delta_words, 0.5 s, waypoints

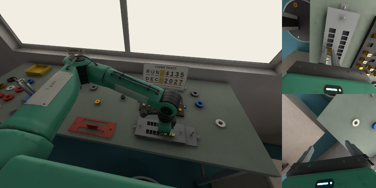R 601 338 197, 0 100 -1, -70 1 71, 110. L 99 508 248, 0 100 0, 18 0 98, 15. Base. Camera 569, 0 72 70, 100 0 0

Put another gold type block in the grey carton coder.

R right 0 L down 6 near 1 tipright 1 close 6 B500500500
